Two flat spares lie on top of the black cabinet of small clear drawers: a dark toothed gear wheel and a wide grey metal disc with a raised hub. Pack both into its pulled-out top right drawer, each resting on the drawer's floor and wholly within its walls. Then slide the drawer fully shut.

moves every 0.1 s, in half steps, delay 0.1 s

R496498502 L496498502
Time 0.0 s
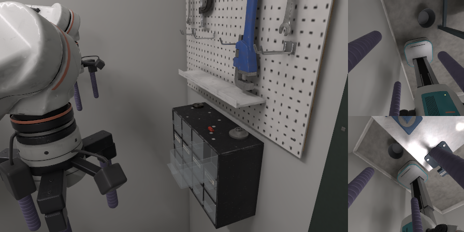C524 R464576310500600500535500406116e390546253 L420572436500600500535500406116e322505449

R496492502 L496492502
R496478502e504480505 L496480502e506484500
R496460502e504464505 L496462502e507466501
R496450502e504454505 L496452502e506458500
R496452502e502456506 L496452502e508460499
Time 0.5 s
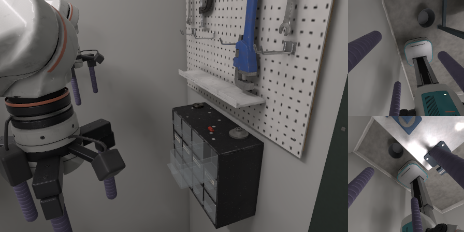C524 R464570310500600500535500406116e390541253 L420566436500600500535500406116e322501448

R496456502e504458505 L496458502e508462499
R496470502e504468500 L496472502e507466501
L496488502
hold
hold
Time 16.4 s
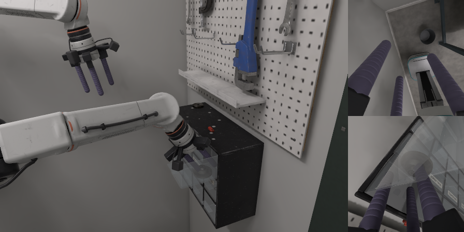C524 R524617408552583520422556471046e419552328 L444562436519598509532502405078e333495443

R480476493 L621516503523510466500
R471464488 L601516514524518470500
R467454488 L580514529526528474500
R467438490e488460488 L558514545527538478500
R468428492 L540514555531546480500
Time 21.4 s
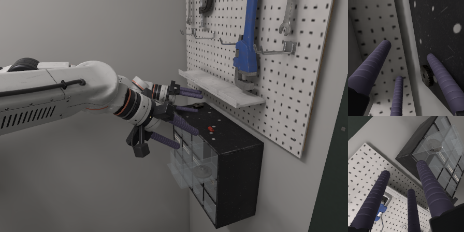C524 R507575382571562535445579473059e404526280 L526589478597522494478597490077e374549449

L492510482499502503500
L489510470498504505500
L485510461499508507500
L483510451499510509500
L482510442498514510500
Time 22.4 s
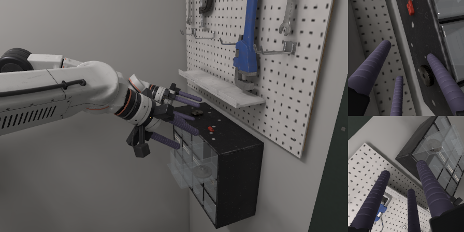C524 R508576382570562535445579473059e404526281 L522590456593531478468595497077e373540441

L483508444499514507500
L483506451499512507500
L485502461498508505500
L484488477
L476474490
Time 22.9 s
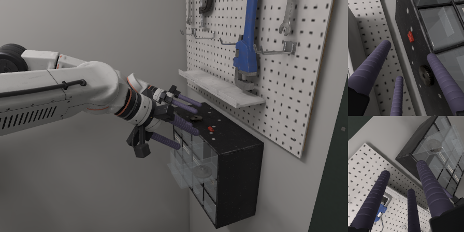C524 R508576382570562535445579473059e404526281 L519590443589535470463593501078e372536437

L458456509
L438450528501498502500
R494496507 L427450548502494506500
R496500517499498498500 L423458565504488509538
R501506543499496498500 L426464577504482514500
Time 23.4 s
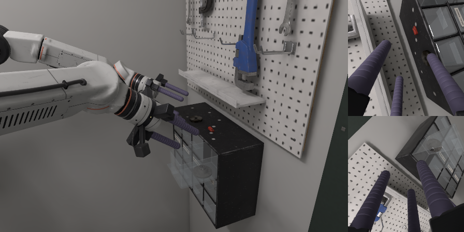C524 R508575383570562535445579473059e404526281 L506579450589538473461592500078e363521435

R504510570501494497512 L429468584504478516500e464454487
R505512594501492497500 L431470588504478516500
R503514605503492497500 L432470585504478516500
R501514610503492497500 L443476570504482514500
R502512608503490497500 L457480548502486510500
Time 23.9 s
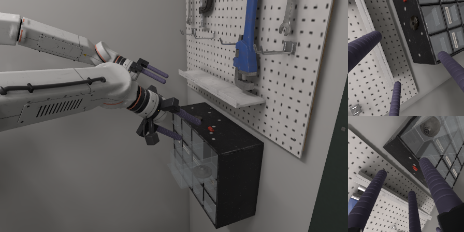C524 R510579405569560540448580470071e410528296 L488570472586550492450586494116e352507430

R503512601503490497500 L475488528500492506500
R504512596502492495500
R503512594502492495500 L497500503
R501512591503492497500
R502510586503494497500 L496498500
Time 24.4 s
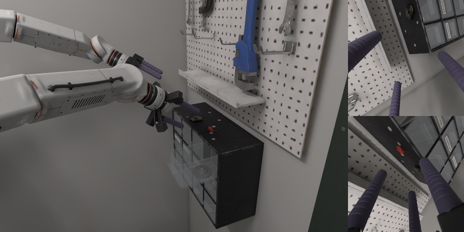C524 R511584433567558547453582467071e414534319 L484569477585553497447584492116e350505427

R501508580503494497500
R499506559501494497500
R499504538
R499500518501498497500
hold
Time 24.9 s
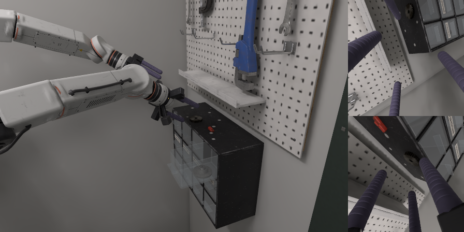C524 R512587450566557550455582465071e414543336 L483569478585553497447584492116e350505427

hold
hold
hold
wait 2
L499498498
hold
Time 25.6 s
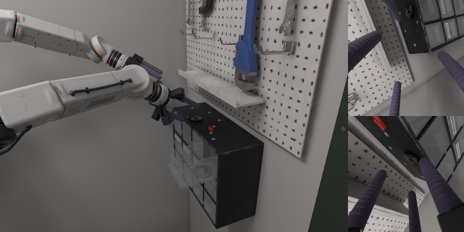C524 R512586450566556550456583466071e414543337 L484569478585553497447584492116e350505427

hold
hold
R506502504
R515506511
R526512520
R532514525
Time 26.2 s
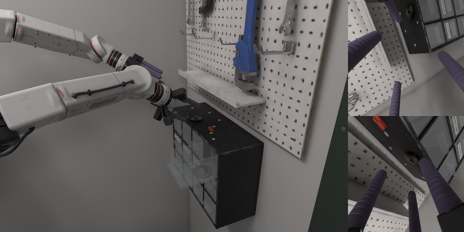C524 R514587452566556550456583465071e414546340 L484569477585553497447584492116e350505427

R529520522
R520522516
R509520507
R503516501
R498510496
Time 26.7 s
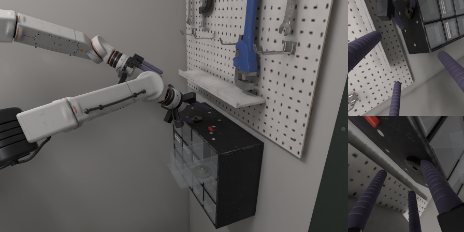C524 R522593458565557550455582465071e411559354 L484569478585553497447584492116e350505427

hold
R493502494500500500460
R493504494500500500460
R493504494500500500460
R495500493500500500460
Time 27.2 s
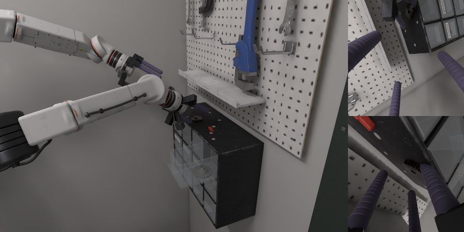C524 R522595458565556550455583466057e411560355 L484569478585553497447584492116e350505427

R493500494500500500460
R494498496500500500460
hold
hold
hold
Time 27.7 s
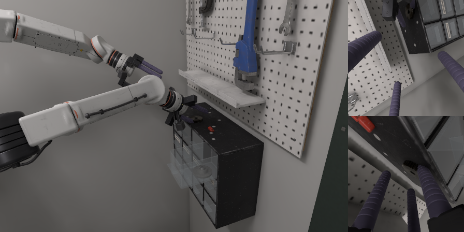C524 R523595458565556550455583466056e410561356 L484569477585553497447584492116e350505427

hold
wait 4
R491494493
R488488492
R480472484
R469462474
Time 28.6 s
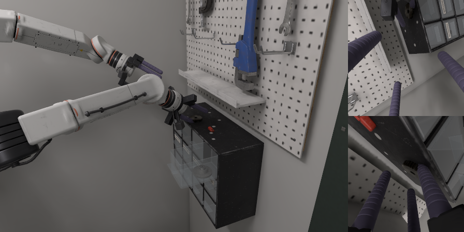C524 R522594458565556550455583466056e411559354 L484569478585553497447584492116e350505427

R461456458499502503500
R457462444498506510500
R470472434493512518500
R486484430491516525500
R494492429490520528500
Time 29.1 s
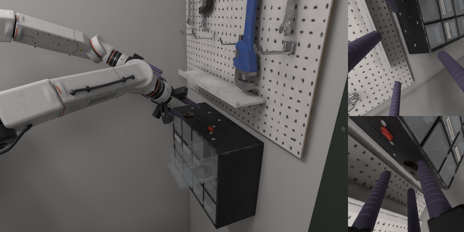C524 R514585444563563544446577466056e414543338 L484568477585553497447584492116e350505427

R497496425489522531500
R496498424489522531500
R493500422491522530500
R492506421491522530500
R492518421492522532500
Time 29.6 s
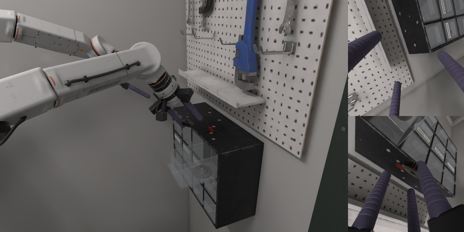C524 R514586424550582526421556474056e413540336 L484569477585553497447584492116e350505427

R492530421492522532500
R491536423493522529500
R491532437492520523500
R492524449494514518500
R490512472498508510500
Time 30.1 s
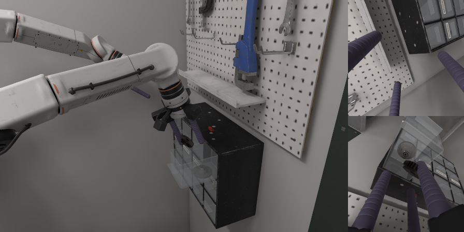C524 R513594405532594512406533488056e414543337 L484569477585553497447584492116e350505427

R492504486
R494500496498500501500
R495498498
hold
hold
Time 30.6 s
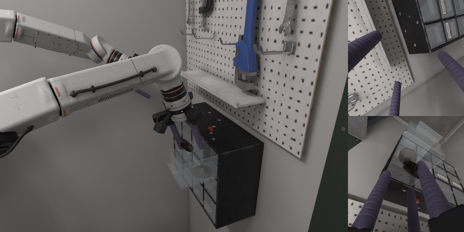C524 R513595403529595511405530490056e414545338 L484569477585553497447584492116e350505427

hold
hold
R491498495
R489498494
hold
hold
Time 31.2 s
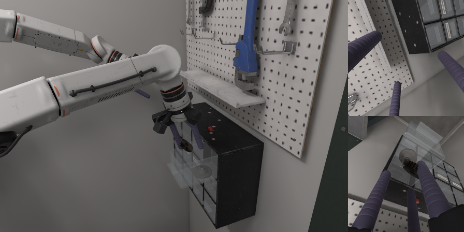C524 R513595402529595511405530490056e414544336 L484569477585553497447584492116e350505427

hold
hold
hold
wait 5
R496504500
R496514502
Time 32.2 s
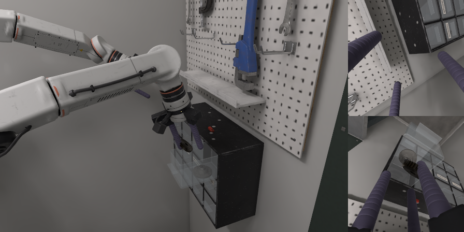C524 R512595402529595511405530490056e414544336 L484569477585553497447584492116e350505427

R496526502499500503500
R497534497
R497540497
R496542495501500502500
R494540496499500503500
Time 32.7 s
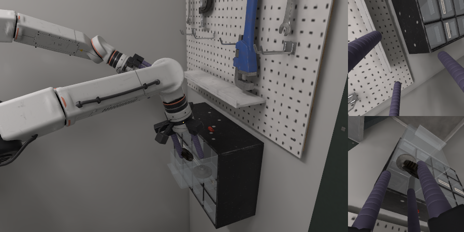C524 R513605403527596510405528490056e416548337 L484569477585553497447584492116e350505427

R495538498499500503500
R493534499499500503500
R493528499
R495526498
R494524496499500503500
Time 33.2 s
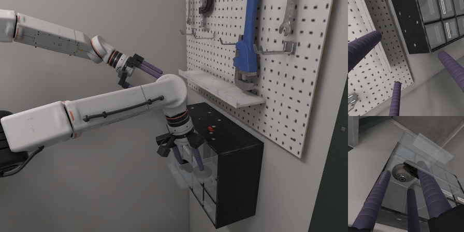C524 R513615403525596509404526490056e417553338 L484569477585553497447584492116e350505427

R492518497
R490514498
R491508495
R489502494500500500508
hold
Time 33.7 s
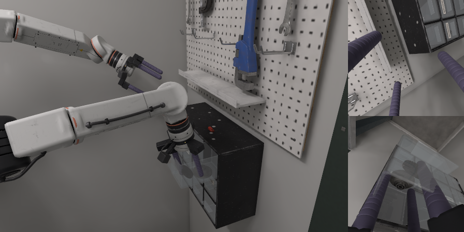C524 R513619403524597509404525490056e417555338 L484569477585553497447584492116e350505427

R492502497
hold
hold
hold
hold
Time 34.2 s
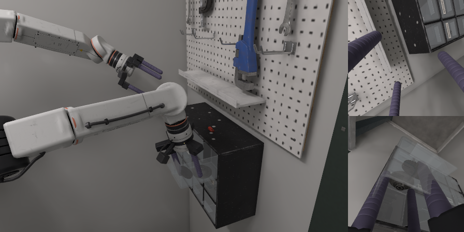C524 R512619402524597509404524490057e418555337 L484569477585553497447584492116e350505427

R497500497500500500510
R497498497500500500503
hold
hold
hold
hold
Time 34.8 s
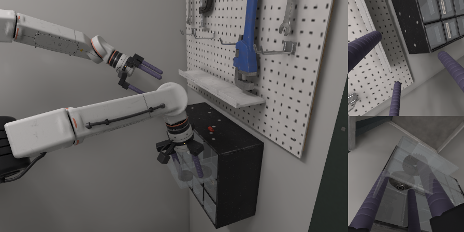C524 R512620402523597509404524490060e417555337 L484569477585553497447584492116e350505427

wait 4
R495492498
R495484498501500497500
R493464499502500495500
R490448498502500495470
R485440495502496490500
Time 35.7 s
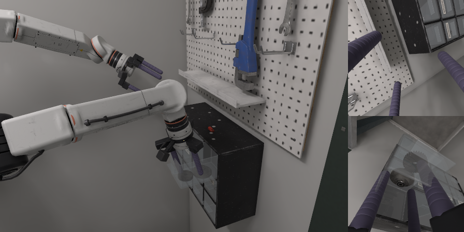C524 R512616403525596509404526490060e417553335 L484569477585553497447584492116e350505427

R476442495502492488500e493450457
R470452491501488487500
R465466489498484486500
R461474486498482486484
R457482486497482484500
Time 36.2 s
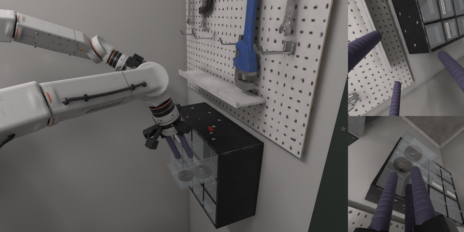C524 R506603401535593513409537481030e416538321 L484569477585553497447584492116e350505427

R452490483499484483500
R449498482501488482500
R451514482503494481500
R457532486506498482500
R475546493506498484500
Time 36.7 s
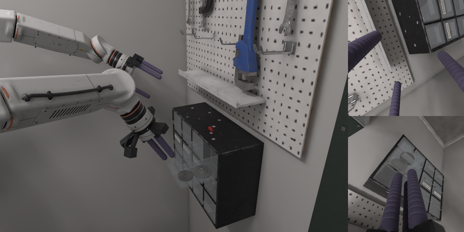C524 R494602397549585518420552471014e412530302 L484569477585553497447584492116e350505427

R497546499505498487500
R513534505503500492500
R524518510502502495500
R531506513500500496500
R537500517
